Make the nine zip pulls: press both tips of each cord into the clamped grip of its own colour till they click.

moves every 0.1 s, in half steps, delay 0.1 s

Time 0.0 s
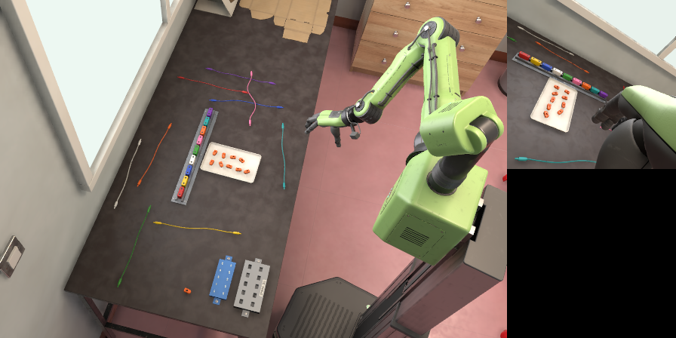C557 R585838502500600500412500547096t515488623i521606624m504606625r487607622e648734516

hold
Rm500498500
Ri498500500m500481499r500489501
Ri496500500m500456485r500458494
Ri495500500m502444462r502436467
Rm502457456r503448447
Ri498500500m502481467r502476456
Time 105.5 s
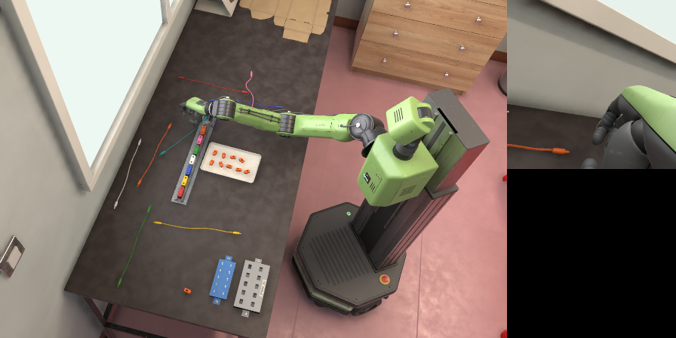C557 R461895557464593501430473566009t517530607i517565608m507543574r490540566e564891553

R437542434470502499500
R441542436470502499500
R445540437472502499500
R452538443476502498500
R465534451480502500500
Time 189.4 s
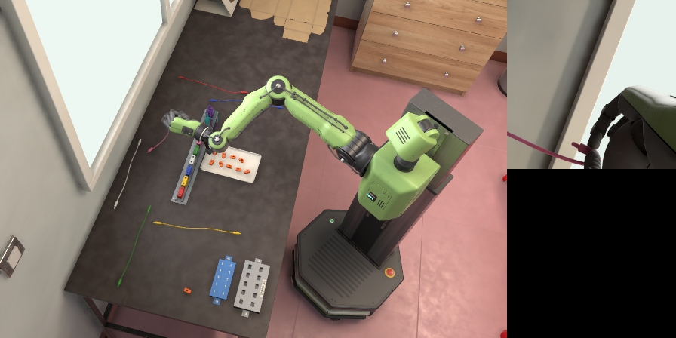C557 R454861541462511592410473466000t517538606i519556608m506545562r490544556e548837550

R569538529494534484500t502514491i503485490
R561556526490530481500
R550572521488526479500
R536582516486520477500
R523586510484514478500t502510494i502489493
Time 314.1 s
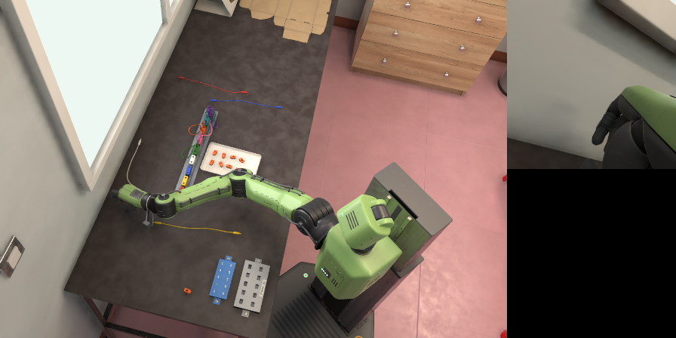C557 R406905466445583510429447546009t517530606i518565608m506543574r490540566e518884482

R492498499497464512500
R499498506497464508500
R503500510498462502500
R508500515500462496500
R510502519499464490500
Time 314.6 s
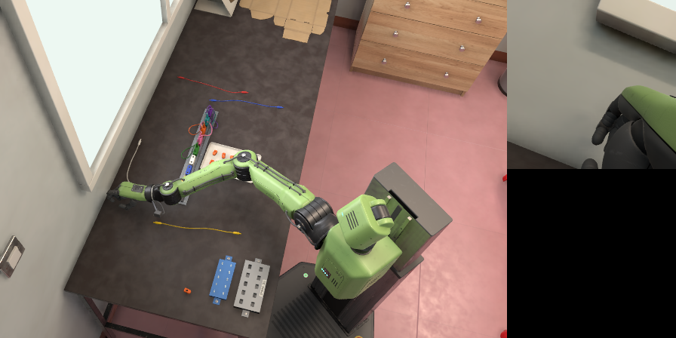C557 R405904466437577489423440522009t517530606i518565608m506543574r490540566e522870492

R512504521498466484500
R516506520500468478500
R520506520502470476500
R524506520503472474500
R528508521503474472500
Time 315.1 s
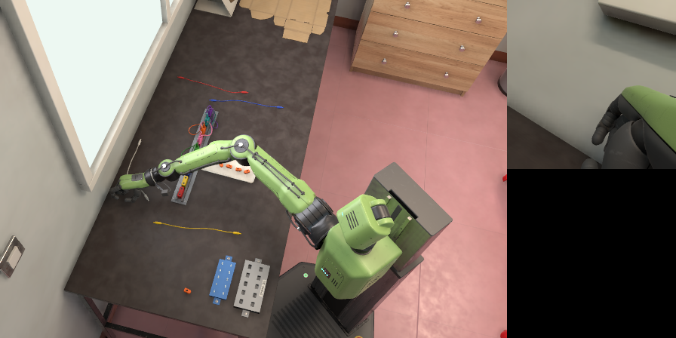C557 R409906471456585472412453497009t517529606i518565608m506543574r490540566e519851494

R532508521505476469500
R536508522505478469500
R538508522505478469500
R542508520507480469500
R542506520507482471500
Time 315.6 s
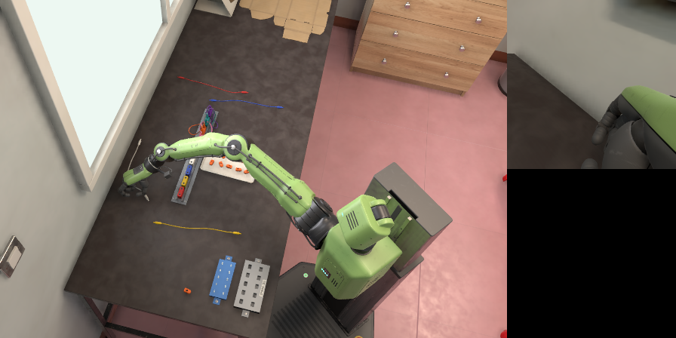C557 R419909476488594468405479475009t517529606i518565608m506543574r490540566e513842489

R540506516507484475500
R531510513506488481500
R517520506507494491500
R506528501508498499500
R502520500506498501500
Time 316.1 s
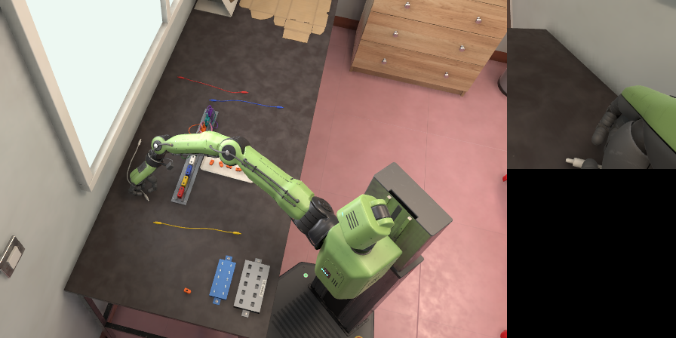C557 R429912481509596474407499463009t517529606i518565608m506543574r490540566e510840485

hold
hold
R500500500
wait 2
R498506498504500500500
R498512498508498501500
R498512498506498503500
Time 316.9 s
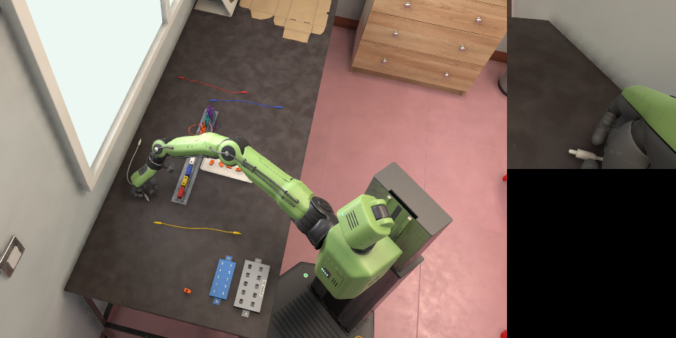C557 R429915481509597478407500462009t517529606i518565608m506543574r490540566e510841485

R498510498504498502500t500502500i500499500
R500510500504500502500t501504498i501496498r500500499
R500508500t500502500i500497500r500499500
Rt501504498i501495498m500500499r500500499
Rt500508497i501492497m500500497r500500497
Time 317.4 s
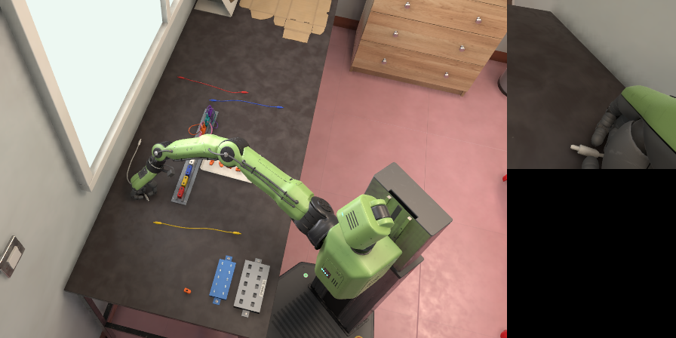C557 R429918481508598483408500461005t518532605i518562607m506543574r490540565e509841484

R500504500t501510496i502491496
Rt500509497i501492497m500500497r500500497
Rt501505498i501495498m500500497r500500497
Rt500504499i500496499m500500497
Rt500504498i501494497m500500497r500500497
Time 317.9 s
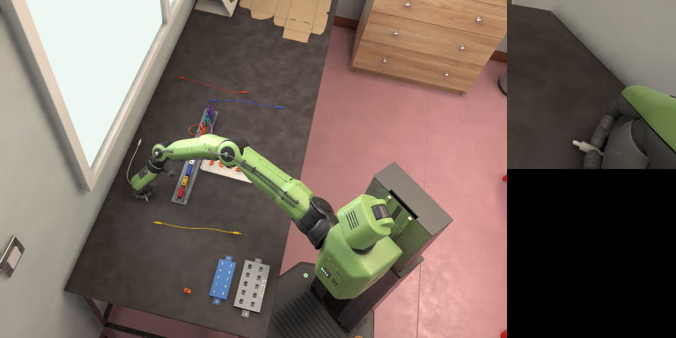C557 R429918481507598483408500461000t518538604i519557606m506543570r490540562e509841484

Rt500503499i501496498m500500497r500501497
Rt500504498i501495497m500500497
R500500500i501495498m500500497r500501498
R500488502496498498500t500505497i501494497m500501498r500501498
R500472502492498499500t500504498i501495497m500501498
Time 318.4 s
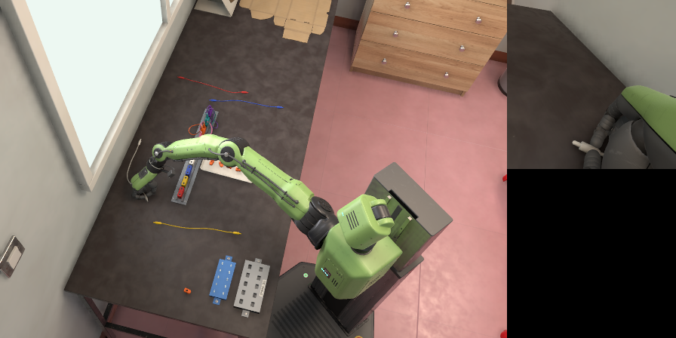C557 R429918481508598483408500461000t518538604i519557606m506543565r490541558e509841484

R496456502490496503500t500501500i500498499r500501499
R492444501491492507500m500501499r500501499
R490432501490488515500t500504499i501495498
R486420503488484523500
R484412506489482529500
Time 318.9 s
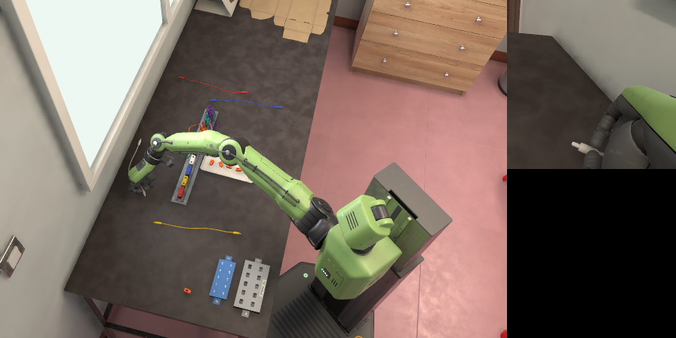C557 R427906481504597475411492456000t518538604i519557606m506545563r490543556e510840485

R484406504491482531500t500505498i501494498
R486404501491484531500t501507497i501493497
R486406499491486533500t501508496i502492496
R484408500494488535500t501510495i502491494
R484408498496490537500t501511494i502489493
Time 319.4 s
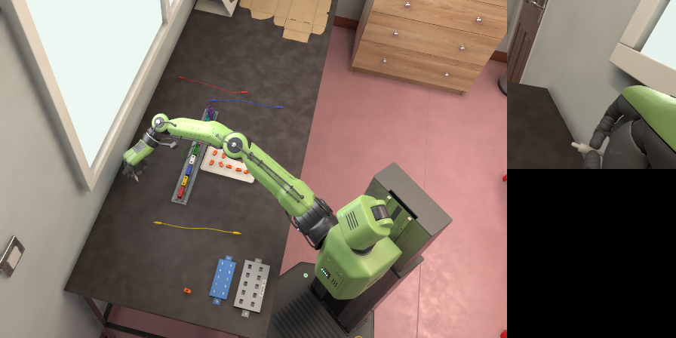C557 R422881482481592466425464445000t518538605i519556607m506545563r490543555e513838488

R481410492496492537500t501510495i501490494
R481416488496494537500t501508496i501492495
R478422482498498536500t500504498i499495497
R476428478498500538500t501505498
R472436467498500538500t501504498
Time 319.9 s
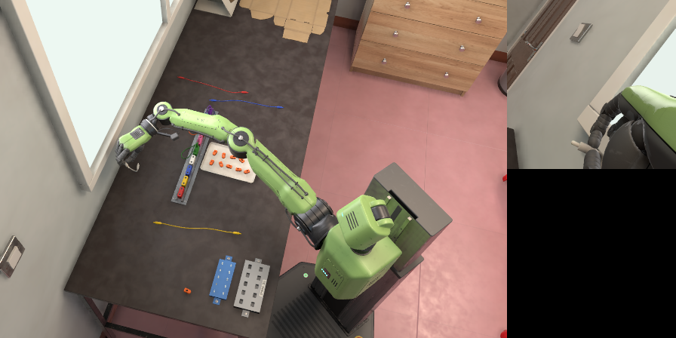C557 R415857479454580461445440442000t518538605i520556607m506545563r490543555e516835490

R471444457500504538500t501505497
R468454447502506536500t501507496i502493496
R469464437502508536500t501508495i502492495
R471472429502512536500t501510495i502491494
R476480424502516536500t501511494i501489493
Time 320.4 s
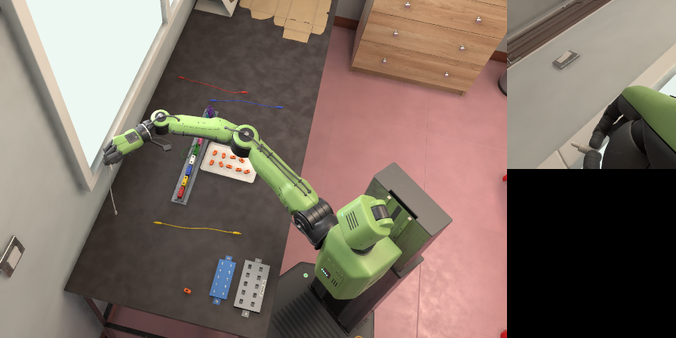C557 R406842467428559464467425443000t518538605i520556607m506545563r490543555e518837493

R482486421502518534500t501512493i502488492
R488490421503522530500
R496494422503524528500t502513493i498487492
R502496423505526526500t502512494i502488493
R504498425504528522500t502513493
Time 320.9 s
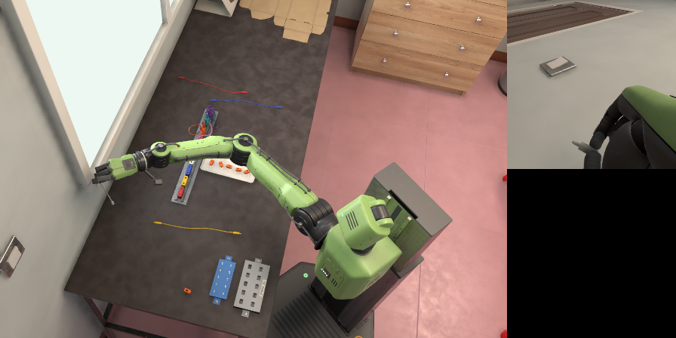C557 R401837447409536481480419445000t518538605i519556607m506545563r490543555e517852492

R507500429506526517500t502509495i501491494
R507500433507524513500t501505497i500494496
R503498435509524509500t500506497i500494497
R501496434509522505500
R497496432512520501500
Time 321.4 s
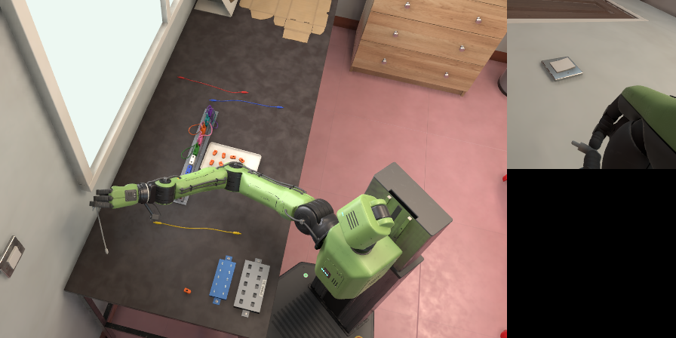C557 R402836429403522505478419445000t518538606i519556607m506545563r490543555e510875477

R495494430514518497500
R493490428517516492500
R490490425521514486500
R488488421522510482500
R486486421524504477500
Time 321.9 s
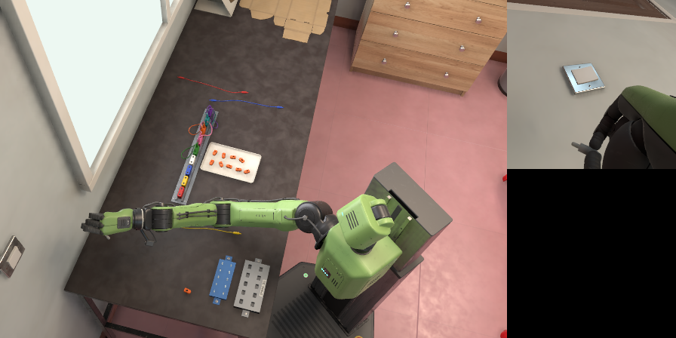C557 R401835410406526524465429439000t517538606i519556608m506545563r490543555e500886446

R486486425526500475500
R487488433526498475500
R490490443524496475500
R493492454518494480500
R494492464512494485500
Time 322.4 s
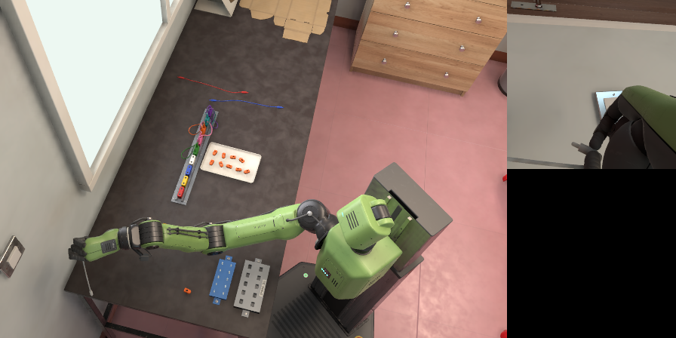C557 R397832391414540531452454425000t517538606i519556608m506545563r490543555e494874418

R496496480507496491500
hold
hold
R500498500500500500500
hold
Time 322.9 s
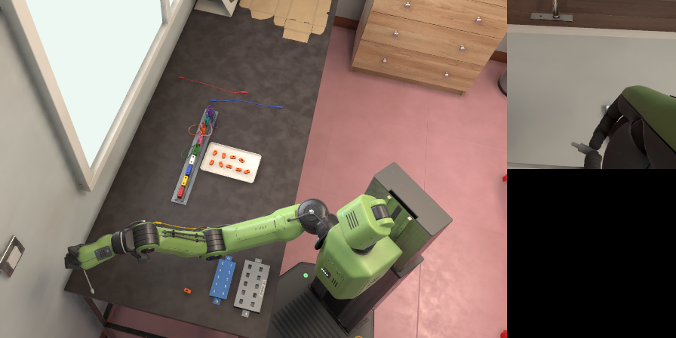C557 R397831387416544532451463421000t517538606i519556608m506545563r490543555e494869413

hold
hold
B500500491
B500500474
R500500504 B500500455
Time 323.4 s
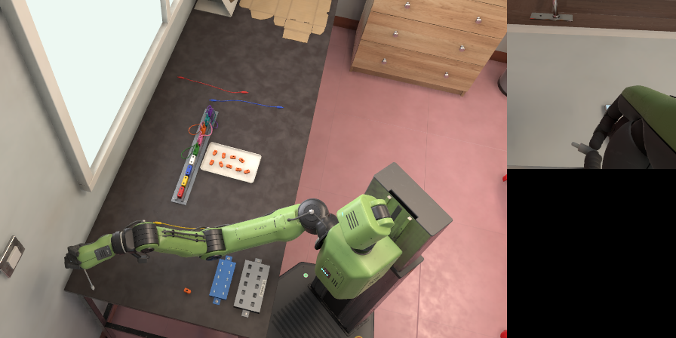C557 R396831388416544532450463422000t517538606i519556608m506545563r490543555e494869414

R501500508 B500500444
B500500442
B500500449
B500500464
B499500482
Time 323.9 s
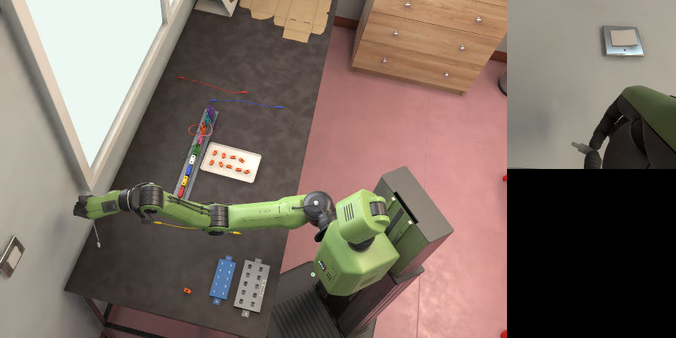C557 R397831430424544548436463433000t517538606i519556608m506545563r490543555e497869437

R500498496 B492500489
B477500477
B462502455
R511492513t501507497i501493496 B455503439
B459503443
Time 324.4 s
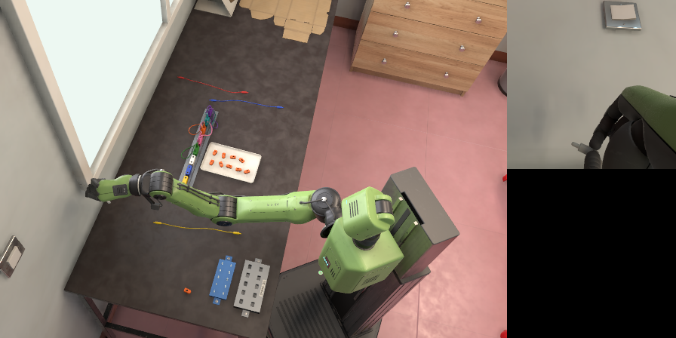C557 R406832448428545554431464438000t517538606i519556608m506545563r490543555e508869448

Ri501494497 B471502458
R493504489 B487502477
hold
R494504499
hold
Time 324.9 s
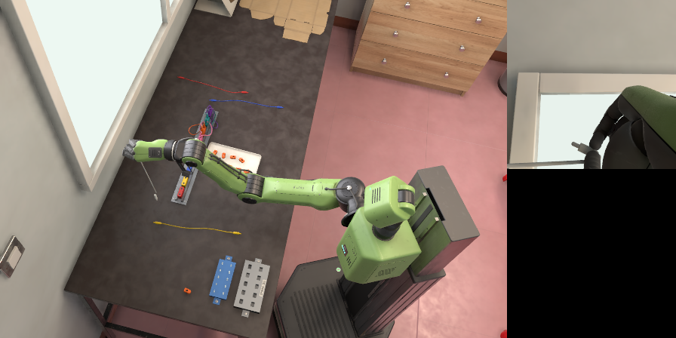C557 R426831479435544562424463447000t517538606i518556608m506545563r490543555e526869466

hold
hold
R500500500
hold
hold
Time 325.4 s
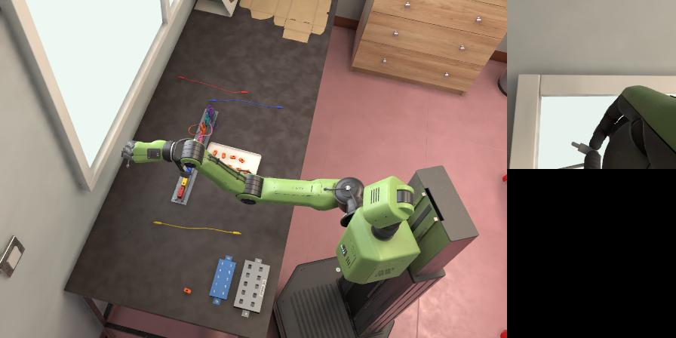C557 R425831478435544561424463446000t517538606i518556608m506545563r490543555e525869465

hold
B500500500
hold
hold
hold
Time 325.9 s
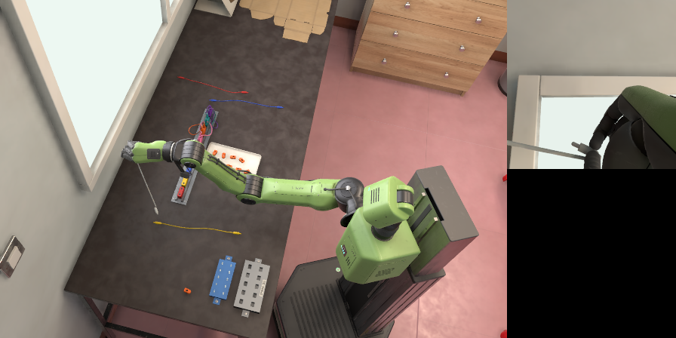C557 R425831477435544561424463446000t517538606i518556608m506545563r490543555e525869465

hold
hold
hold
hold
hold
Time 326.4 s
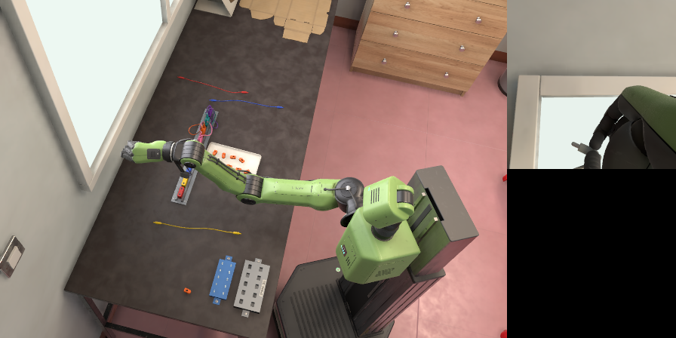C557 R425831477435544561424463446000t517538606i518556608m506545563r490543555e525869465

hold
hold
hold
hold
hold
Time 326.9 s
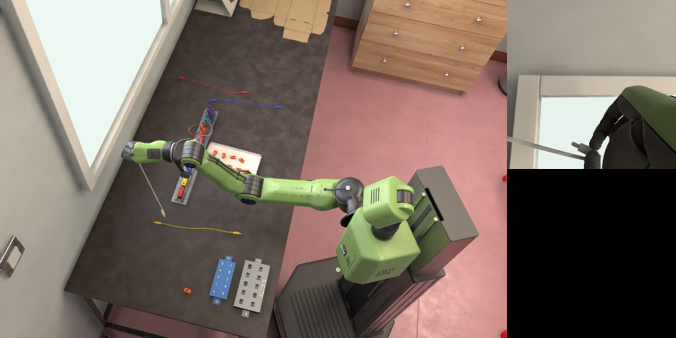C557 R425831478435544561424463446000t517538606i518556608m506545563r490543555e525869465

hold
hold
hold
hold
hold
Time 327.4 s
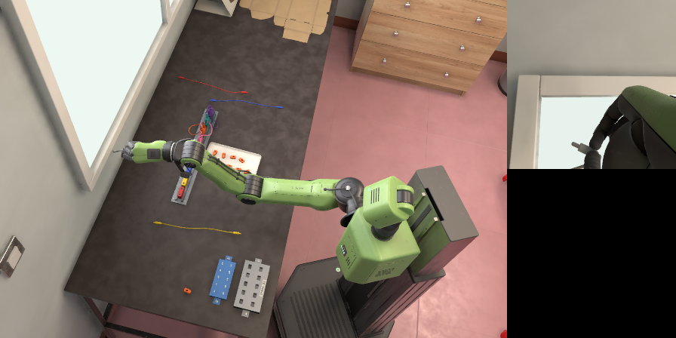C557 R425831478435544561424463446000t517538606i518556608m506545563r490543555e525869465

hold
hold
hold
hold
hold
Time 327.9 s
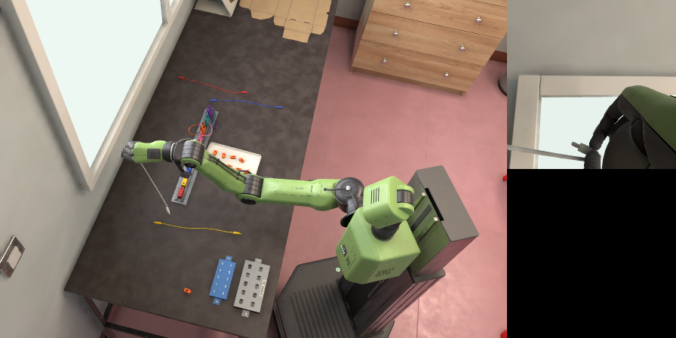C557 R425831478435544561424463446000t517538606i518556608m506545563r490543555e525869465

hold
hold
hold
hold
hold
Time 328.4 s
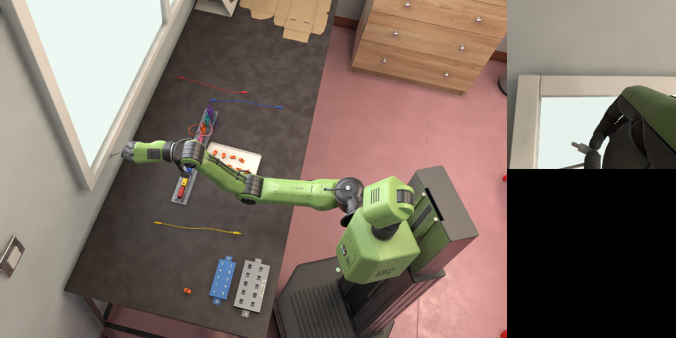C557 R425831478435544561424463446000t517538606i518556608m506545563r490543555e525869465

hold
hold
hold
hold
hold
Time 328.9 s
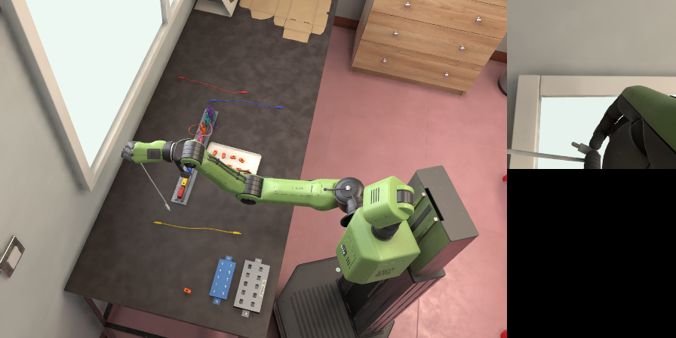C557 R425831478435544561424463446000t517538606i518556608m506545563r490543555e525869465

hold
hold
hold
hold
hold
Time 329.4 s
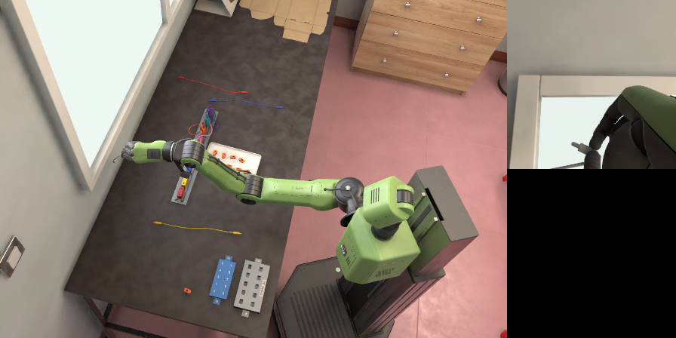C557 R425831478435544561424463446000t517538606i518556608m506545563r490543555e525869465

hold
hold
hold
hold
hold
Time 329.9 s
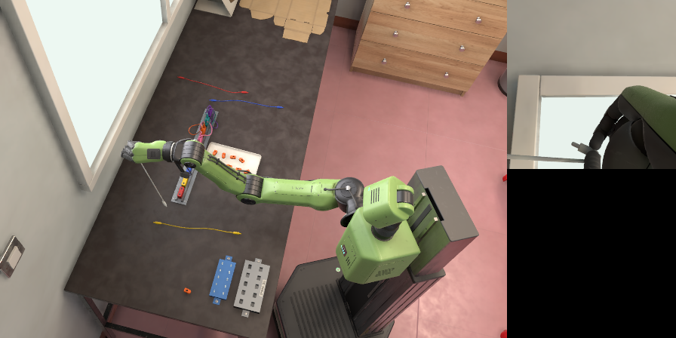C557 R425831478435544561424463446000t517538606i518556608m506545563r490543555e525869465

hold
hold
hold
hold
hold
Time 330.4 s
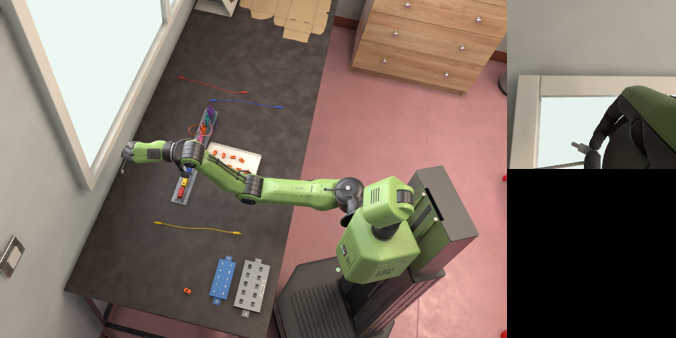C557 R425831478435544561424463446000t517538606i518556608m506545563r490543555e525869465

hold
hold
hold
hold
hold
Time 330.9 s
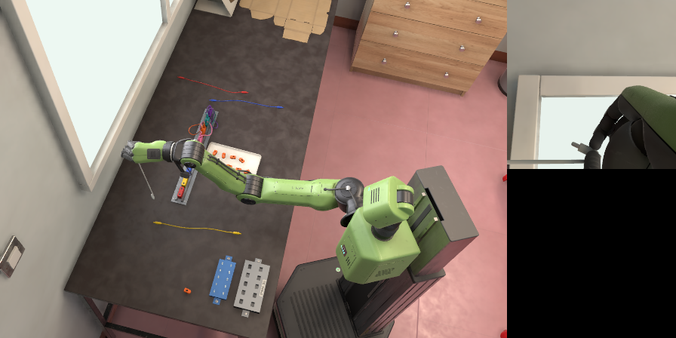C557 R425831478435544561424463446000t517538606i518556608m506545563r490543555e525869465

hold
hold
hold
hold
hold
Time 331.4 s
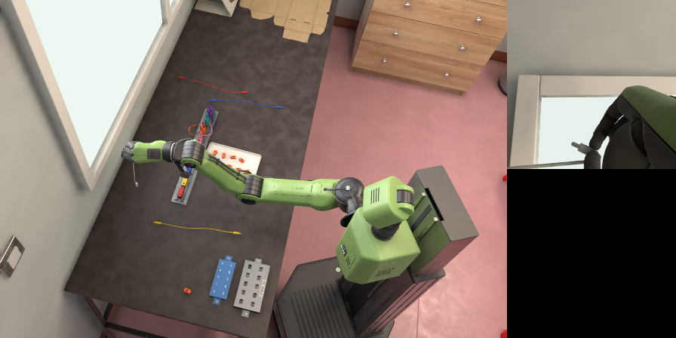C557 R425831478435544561424463446000t517538606i518556608m506545563r490543555e525869465

hold
hold
hold
hold
hold
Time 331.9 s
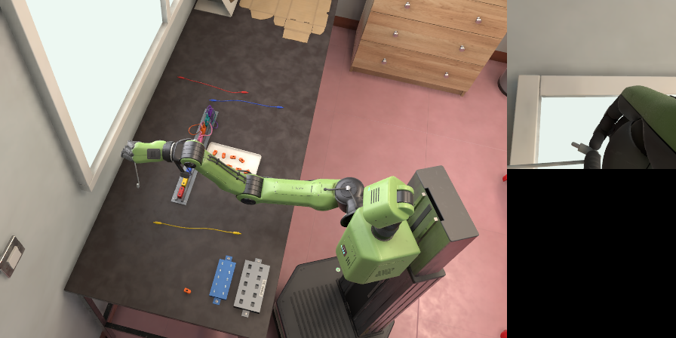C557 R425831478435544561424463446000t517538606i518556608m506545563r490543555e525869465

hold
hold
hold
hold
hold
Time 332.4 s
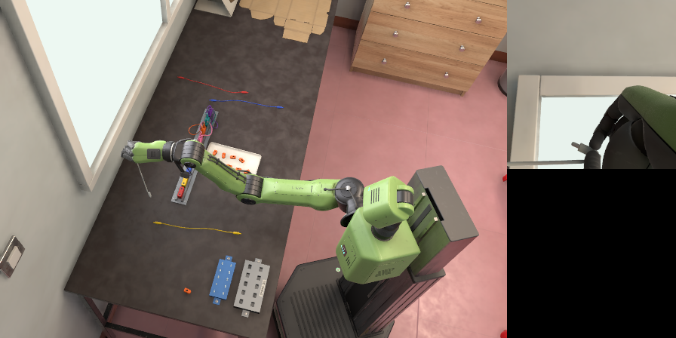C557 R425831478435544561424463446000t517538606i518556608m506545563r490543555e525869465

hold
hold
R488520501496500500500
R476544502492500501500
R466566503488502501500
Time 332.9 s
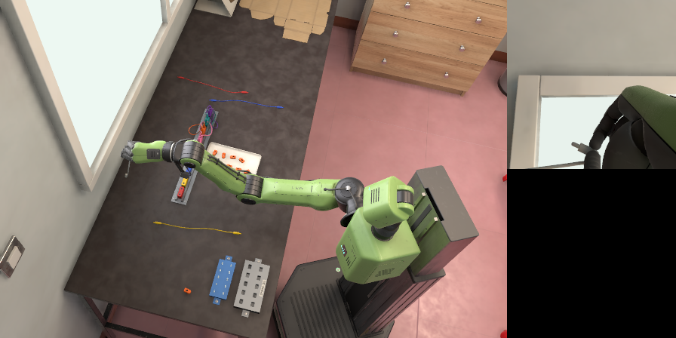C557 R425833478435545561424462447000t517538606i518556608m506545563r490543555e525869465

R469576509486502501500
R497576526486506503500
R529570545486510503500
R554558557488512505500
R569548561490514505500t501507496i501492496
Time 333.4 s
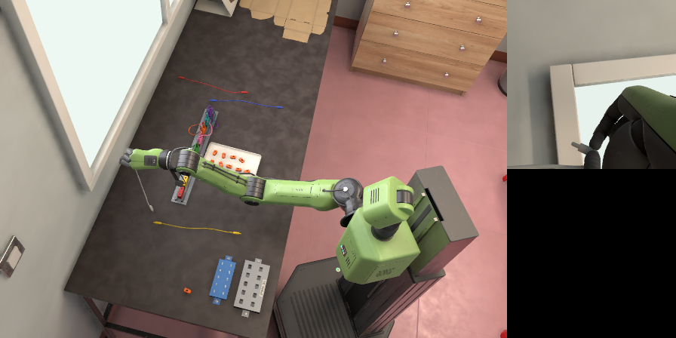C557 R422852483436551558423455455000t517538606i518556608m506545563r490543555e530879470

R573538565493514507500
R576532571497512510500t501509495i502491495
R575532569506504516500t501510495i502490494
R575532565512496517500t502512494i503489493
R570536555517486512500t502513492i503487492
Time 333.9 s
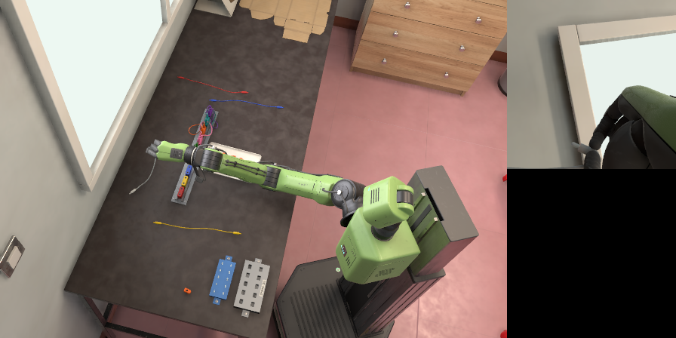C557 R442863501437547562424446464000t517538606i519556608m506545563r490543555e550892495

R563538548520478502500t502514491i501486490
R556542540521478490500i497487492
R548544533520482478500i501486491
R539542528519490470500
R531540525519498468500
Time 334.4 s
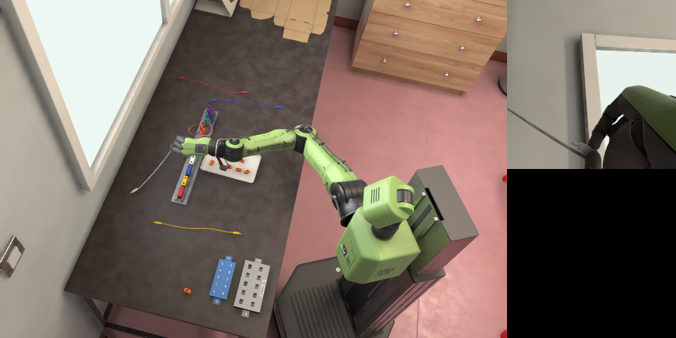C557 R457873514428538558431456443000t516539606i519556608m506545563r490543555e577870526

R522538522519506468500
R516536518521514472500
R516536516524520477500
R516538516525524485500
R522538518525524491500
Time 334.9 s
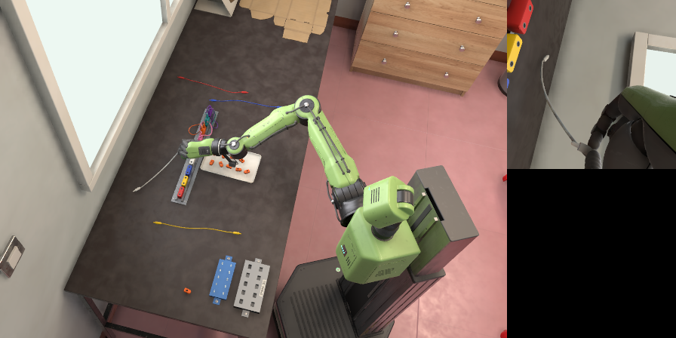C557 R464883520444542571419487443000t517539606i520556608m506545563r490543555e572833527

R526538517524524496500
R520542514516518498500
R509546507508512499500
R504544504502508500500t504514491
R504536502
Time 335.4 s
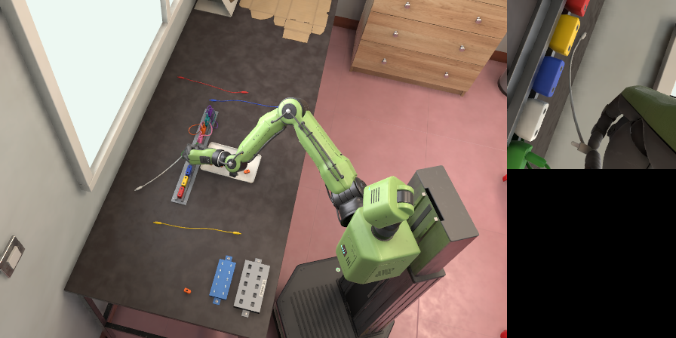C557 R469893524460531586409499458000t517539606i520556608m506545563r490543555e557823515

R504520502500502500500t504513492i501488492
Rt503508495i500492495
R500500502t502506497i500493496
hold
Rt502507496i501494496
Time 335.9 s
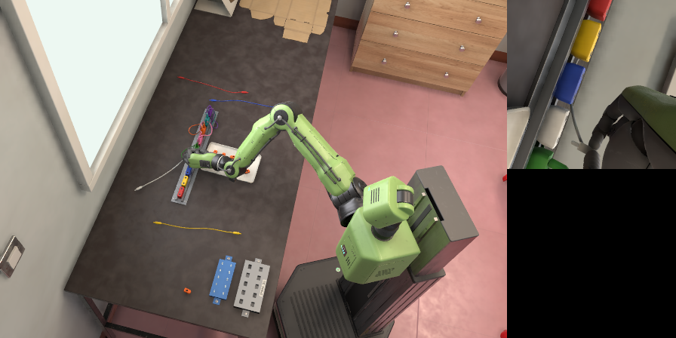C557 R470898524462531587408499460000t518538606i519556608m506545563r490543555e552824512

hold
R502502502500500498500t502510495i502491495
R504508504497498494500t502510494i502491495
R502512504t501510494
R500514502500500498500
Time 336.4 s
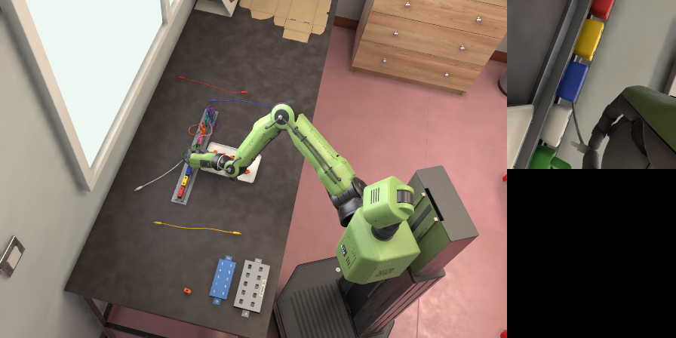C557 R470899525462532587409500459000t519539606i520556608m506545563r490543555e553824513

R500514498
R500512498
R502508498
R502508498t501511494i501490494
R502506498500500500500t501510494
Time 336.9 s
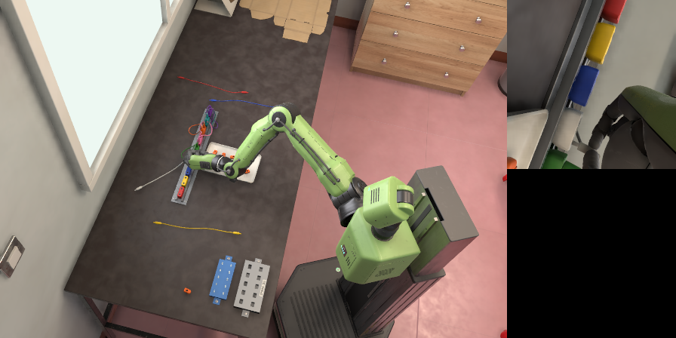C557 R470902525462532587409501460000t519539606i519556608m506545563r490543555e551825511

Rt502512493i502488493
Rt503515491i503486492
Rt503517489i503484490
Rt503518487i503481486
Rt504520485i504480485
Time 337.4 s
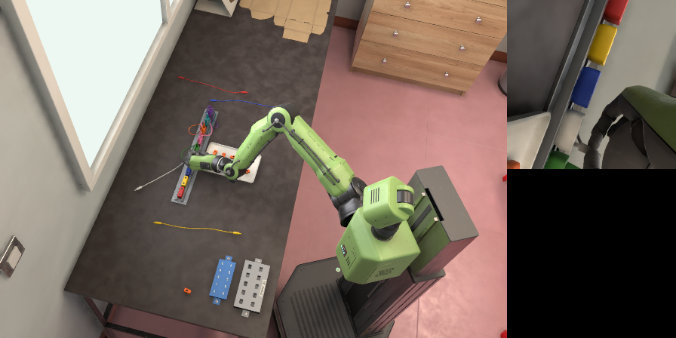C557 R470902524462532587408501460000t518539606i519556609m506545563r490543555e550825510

Rt504520486i504481486
R500502498t505525480i506476480
R502504498t505527477i507474477
R504506498t505528476i507473476
R504508498
